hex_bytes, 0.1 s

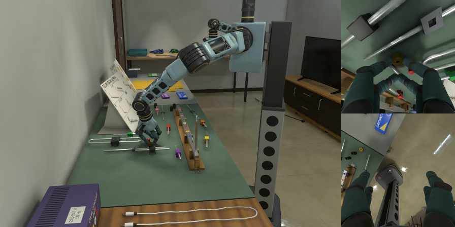R 279 268 1921, 0 100 0, 79 0 61, 112, tips 19 -66 131, 19 66 131, -19 66 131, -19 -66 131. L -96 551 1214, 15 94 31, -90 0 44, 18, tips 19 16 130, 19 -18 131, -19 -6 127, -19 6 127. Base. Camera 579, 0 33 94, 100 1 0

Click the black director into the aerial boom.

8008008008008008000008008008008008008008008008008008008008007F7805800800800F8F8007F17F38008277E680081D7E58007E37E5800800800
